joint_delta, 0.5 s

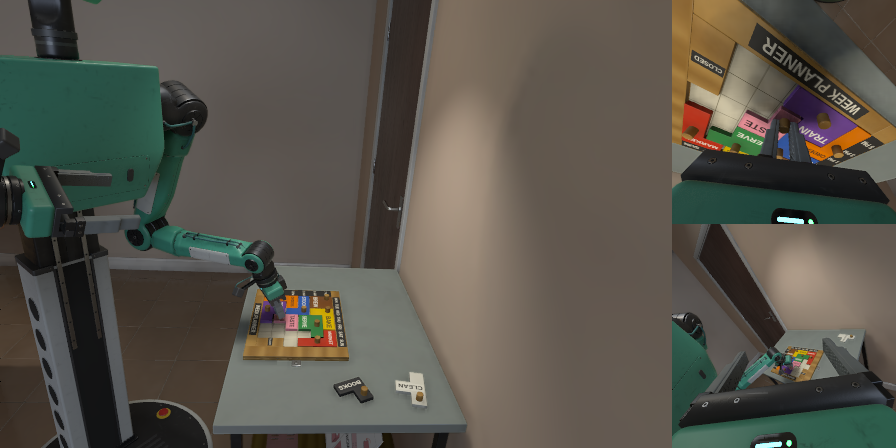R joints 16 19 -1 137 -88 82 -9, 411 -88 518, 11 98 -17, 94 -16 -30, 110. L joints -24 -6 18 117 -12 -79 47, 305 393 35, 14 29 -95, -91 42 0, 15. Torso joints 809. Base. Camera 1020 -366 727, -54 77 -36, 80 60 7

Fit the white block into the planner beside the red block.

L501500502514500484496510 B500500500
